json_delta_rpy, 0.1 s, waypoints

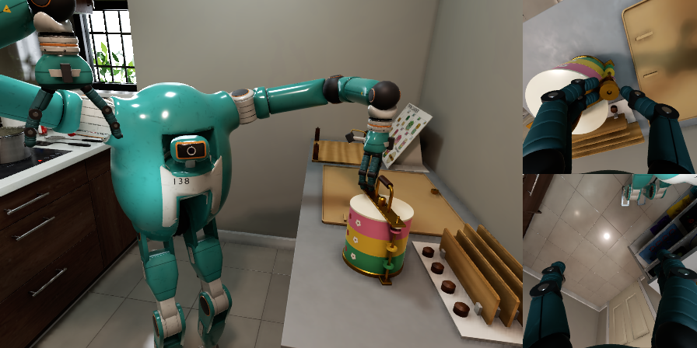R 288 -301 357, 0 0 -100, 0 100 0, 126, tips 0 -75 146, 12 74 147, -12 74 147. L 495 365 187, 0 0 -100, -36 93 0, 30, tips 0 24 145, 12 -23 147, -12 -23 147. Base. Camera 992 -353 519, -76 54 -36, 57 82 3

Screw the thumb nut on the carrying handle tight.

{"right": {"position": {"x": -0.2, "y": -0.1, "z": 0.2}, "rotation": {"roll": 0.3, "pitch": -0.2, "yaw": 0.0}}, "left": {"position": {"x": 0.1, "y": -0.4, "z": 0.4}, "rotation": {"roll": 0.0, "pitch": 0.0, "yaw": -0.2}, "grip": 0.23, "thumb": {"thumb_x": 0.0, "thumb_y": -2.0, "thumb_z": 0.0}, "index": {"index_x": 0.0, "index_y": 2.4, "index_z": 0.0}, "middle": {"middle_x": 0.0, "middle_y": 2.6, "middle_z": 0.0}}, "base": {"forward": 0.0, "left": -0.6, "turn_left": 0.0}}
